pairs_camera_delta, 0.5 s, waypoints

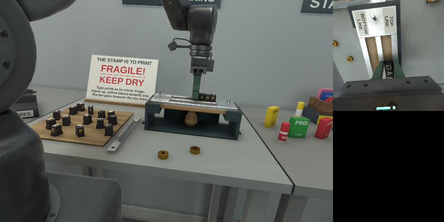R 94 -54 667, -7 95 30, 14 -29 95, 27. Base. Camera 251, 6 -95 -31

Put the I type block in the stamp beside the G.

position x=-6 y=-29 z=-8 rotation rx=+0.0 ry=-0.7 rz=-0.2
